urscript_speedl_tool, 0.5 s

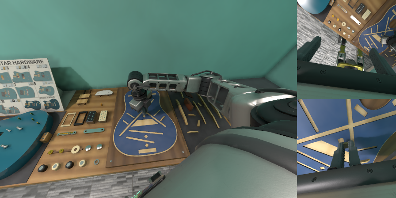R -18 439 322, 16 99 1, 60 -10 80, 11. L -351 -4 197, 0 100 0, 86 0 51, 110. Base. Head -31 46. Camera 493, 0 72 69, 100 0 0

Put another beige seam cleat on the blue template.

speedl(in_tool([0.005, -0.017, 0.015, 0.00, -0.01, 0.03]), a=5) # right
rq_move(255) # right
speedl(in_tool([0.000, 0.000, 0.000, 0.00, 0.00, 0.00]), a=5) # left
rq_move(0) # left
set_base([0.000, 0.000, 0.000])
set_head([0.00, 0.00])
